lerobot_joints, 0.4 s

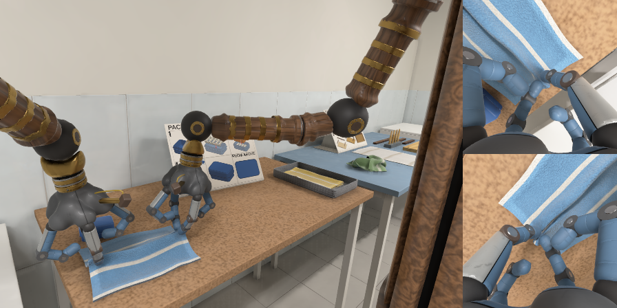R joints 12 18 -69 85 21 -82 61, 487 157 879, 3 17 -98, 100 -8 1, 3, tips 0 -11 179, 34 0 132, 1 12 179, -34 0 132. L joints 74 66 -129 95 66 -52 30, 505 374 879, 0 -17 -99, -100 8 -1, 0, tips 0 14 181, 34 0 132, 0 -5 175, -34 0 132. Torso joints 630. Base. Camera -117 539 1292, 70 -66 -27, -68 -74 4
{"right_j1.pos": 11.6, "right_j2.pos": 18.4, "right_j3.pos": -69.0, "right_j4.pos": 84.8, "right_j5.pos": 21.1, "right_j6.pos": -82.1, "right_j7.pos": 61.4, "right_grip.pos": 2, "right_thumb_x.pos": 0.0, "right_thumb_y.pos": -11.1, "right_thumb_z.pos": 178.9, "right_index_x.pos": 34.0, "right_index_y.pos": 0.1, "right_index_z.pos": 132.4, "right_middle_x.pos": 0.6, "right_middle_y.pos": 11.8, "right_middle_z.pos": 178.8, "right_ring_x.pos": -34.3, "right_ring_y.pos": -0.1, "right_ring_z.pos": 132.4, "left_j1.pos": 73.6, "left_j2.pos": 65.5, "left_j3.pos": -129.0, "left_j4.pos": 95.4, "left_j5.pos": 65.9, "left_j6.pos": -51.9, "left_j7.pos": 30.1, "left_grip.pos": 0, "left_thumb_x.pos": 0.0, "left_thumb_y.pos": 14.5, "left_thumb_z.pos": 181.1, "left_index_x.pos": 34.3, "left_index_y.pos": -0.1, "left_index_z.pos": 132.0, "left_middle_x.pos": 0.3, "left_middle_y.pos": -5.2, "left_middle_z.pos": 174.5, "left_ring_x.pos": -34.2, "left_ring_y.pos": 0.2, "left_ring_z.pos": 132.1, "t1.pos": 629.6, "forward.pos": 0.0, "left.pos": 0.0, "turn_left.pos": 0.0}

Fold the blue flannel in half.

{"right_j1.pos": 11.8, "right_j2.pos": 18.3, "right_j3.pos": -69.1, "right_j4.pos": 84.9, "right_j5.pos": 21.1, "right_j6.pos": -82.2, "right_j7.pos": 61.2, "right_grip.pos": 0, "right_thumb_x.pos": 0.0, "right_thumb_y.pos": -7.4, "right_thumb_z.pos": 177.6, "right_index_x.pos": 33.8, "right_index_y.pos": 0.1, "right_index_z.pos": 132.4, "right_middle_x.pos": -0.3, "right_middle_y.pos": 2.8, "right_middle_z.pos": 173.7, "right_ring_x.pos": -34.7, "right_ring_y.pos": -0.1, "right_ring_z.pos": 132.5, "left_j1.pos": 73.6, "left_j2.pos": 65.6, "left_j3.pos": -129.0, "left_j4.pos": 95.3, "left_j5.pos": 66.1, "left_j6.pos": -51.9, "left_j7.pos": 30.0, "left_grip.pos": 9, "left_thumb_x.pos": 0.0, "left_thumb_y.pos": 26.5, "left_thumb_z.pos": 183.1, "left_index_x.pos": 34.4, "left_index_y.pos": -0.1, "left_index_z.pos": 132.3, "left_middle_x.pos": 0.3, "left_middle_y.pos": -11.3, "left_middle_z.pos": 175.5, "left_ring_x.pos": -34.3, "left_ring_y.pos": 0.3, "left_ring_z.pos": 132.4, "t1.pos": 629.7, "forward.pos": -0.1, "left.pos": 0.0, "turn_left.pos": 0.0}
